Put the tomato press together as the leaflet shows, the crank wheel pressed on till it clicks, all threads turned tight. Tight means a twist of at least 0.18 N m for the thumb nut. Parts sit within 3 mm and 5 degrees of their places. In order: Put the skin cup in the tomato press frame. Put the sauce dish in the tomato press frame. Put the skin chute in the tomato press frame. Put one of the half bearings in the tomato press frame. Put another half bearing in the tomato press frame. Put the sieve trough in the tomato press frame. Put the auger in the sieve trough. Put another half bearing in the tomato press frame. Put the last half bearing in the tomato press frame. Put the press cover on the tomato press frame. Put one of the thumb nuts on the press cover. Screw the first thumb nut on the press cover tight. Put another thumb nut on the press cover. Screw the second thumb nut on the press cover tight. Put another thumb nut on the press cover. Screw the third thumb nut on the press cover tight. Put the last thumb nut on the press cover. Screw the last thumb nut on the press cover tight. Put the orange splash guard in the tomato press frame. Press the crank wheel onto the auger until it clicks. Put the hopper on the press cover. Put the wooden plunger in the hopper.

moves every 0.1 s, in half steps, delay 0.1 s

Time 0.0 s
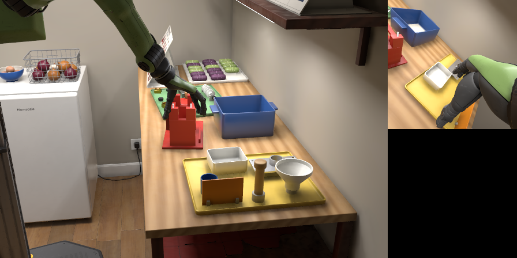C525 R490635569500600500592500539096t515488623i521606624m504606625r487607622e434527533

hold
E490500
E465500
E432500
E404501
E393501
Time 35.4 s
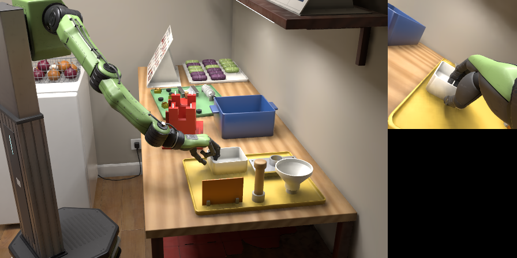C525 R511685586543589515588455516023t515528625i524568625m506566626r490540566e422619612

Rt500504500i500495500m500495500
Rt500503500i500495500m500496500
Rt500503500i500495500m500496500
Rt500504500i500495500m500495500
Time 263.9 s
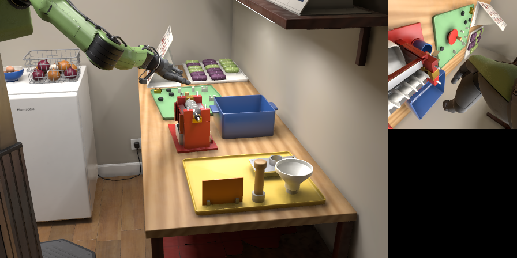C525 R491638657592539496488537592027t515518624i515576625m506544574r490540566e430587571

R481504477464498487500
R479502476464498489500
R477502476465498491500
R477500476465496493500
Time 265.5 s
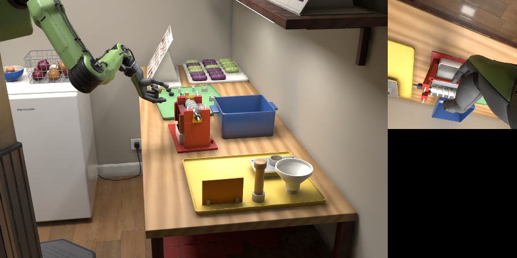C525 R469644638597522492479597512027t515518624i515576625m506544574r490540566e413606573

R465520483470484513500
R463522484471484515500
R460522486471484517500
R462520488471482517500
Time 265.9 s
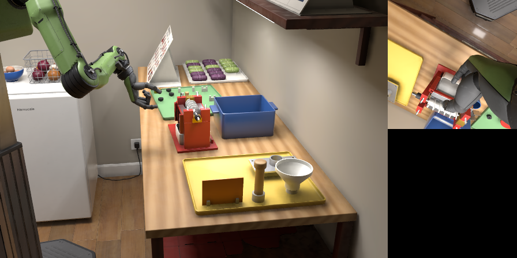C525 R461648635595531497469594488027t515518624i515576625m506544574r490540566e407610574

R462518488473482518500
R460518488475482518500
R459518489477482519500
R459518489476482521500
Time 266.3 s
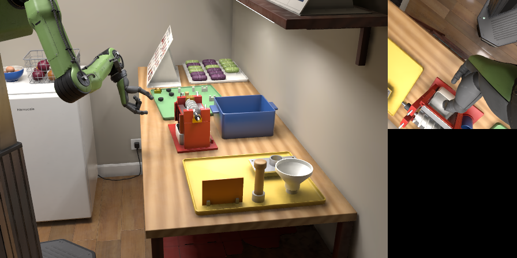C525 R451653632589545503459583463027t515518624i515576625m506544574r490540566e401614575

R459518491476480521500
R459516491478480521500
R459520491479482524500
R462530494479486524500
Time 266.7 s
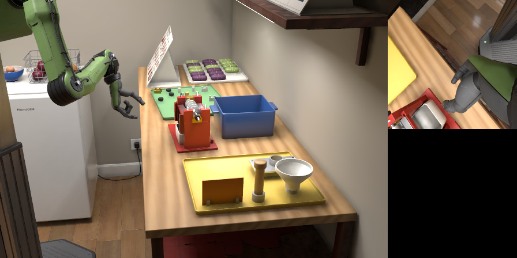C525 R443657630581558506454571446027t515518624i515576625m506544574r490540566e395618576

R478548498481496524500
R491560502482504520500
R499544504491506512500
R499518502497502505500
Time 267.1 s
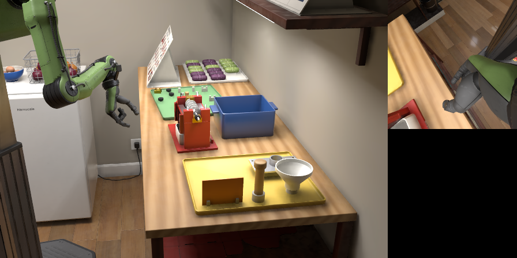C525 R439668630571570500446555436027t515518624i515576625m506544574r490540566e391622583

hold
hold
hold
hold
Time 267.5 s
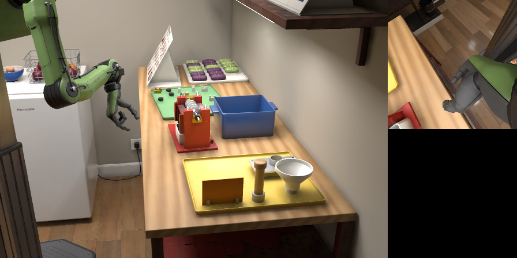C525 R439669630570571499445554436027t515518624i515576625m506544574r490540566e391622583

B502500503
B507500511
B516500523
R501500504 B524501535
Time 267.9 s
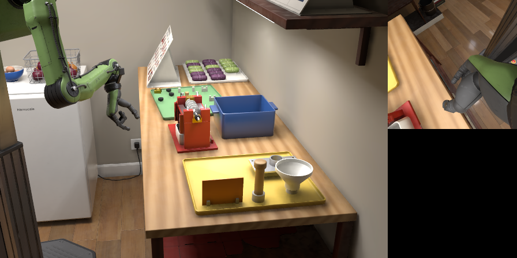C525 R439668633571571501446554435027t515518624i515576625m506544574r490540566e393622588

B532501547
B539502556
R501500504 B545503565
B549503571
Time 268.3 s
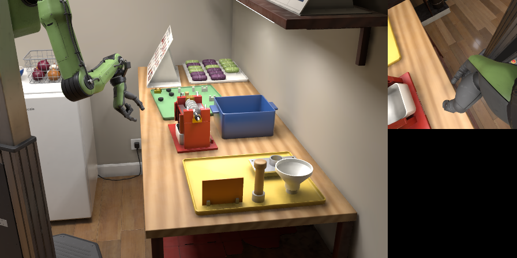C525 R443669663570571511456554428027t515518624i515576625m506544574r490540566e405622614

R498500504 B552504575
B555504578
B555504580
B555504578
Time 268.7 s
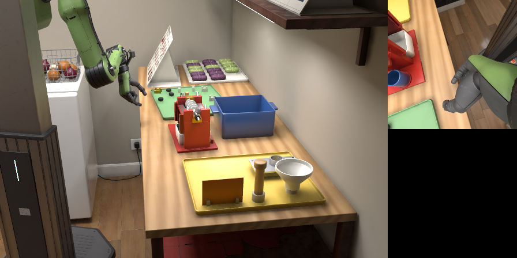C525 R440669709565571526473554420027t515518624i515576625m506544574r490540566e414622653

B553504577
B549503570
B545503564
B539503556
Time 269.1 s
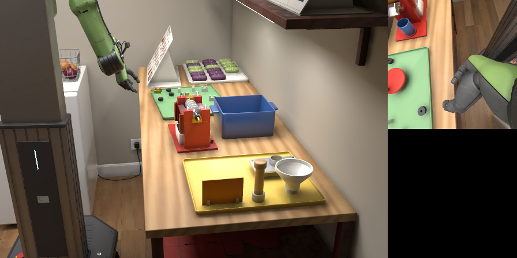C525 R427669752558571540491554416027t515518624i515576625m506544574r490540566e414622690

B532502547
B524501534
R501498494 B516501522
B509501512
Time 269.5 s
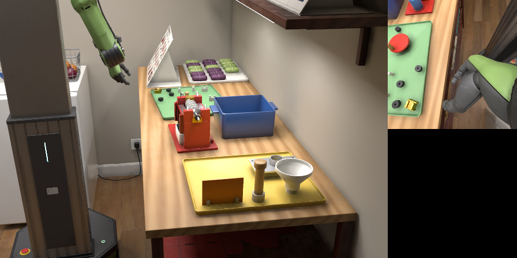C525 R415669775553571547502554416027t515518624i515576625m506544574r490540566e411622709

B502501511
B499501524
B499501542
B500501551
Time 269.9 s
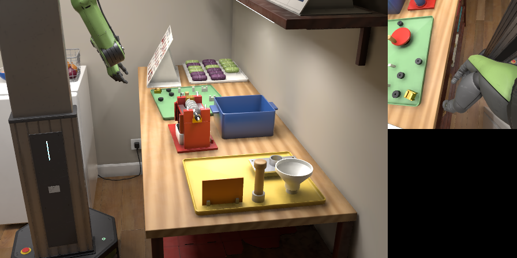C525 R410669780549571551508554416027t515518624i515576625m506544574r490540566e410622714

B500501545
B500501528
hold
hold
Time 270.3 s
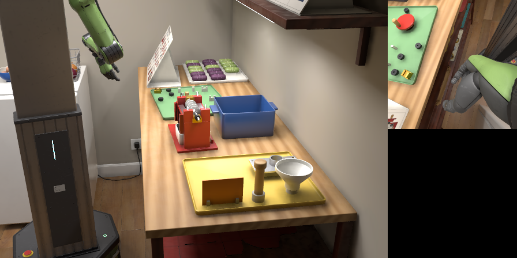C525 R401669788545571555516554417027t515518624i515576625m506544574r490540566e408622721

R503500497
hold
hold
R498500501
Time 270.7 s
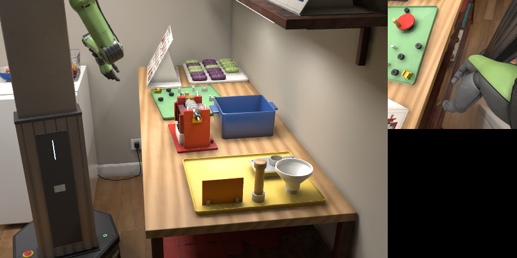C525 R402669787545571555515554417027t515518624i515576625m506544574r490540566e408622720

hold
hold
R521518512492502493500 B500500500
R543536527483504488500
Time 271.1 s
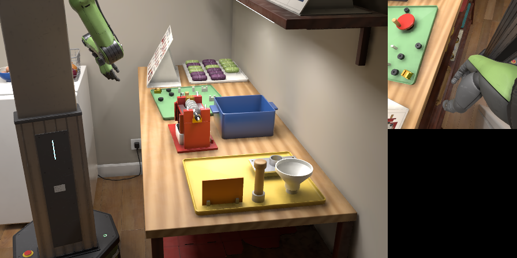C525 R402669787545571554515554417027t515518624i515576625m506544574r490540566e408622722

R560546536477506484500
R571546536475510483500
R578540531474512481500
R579534524473512484500
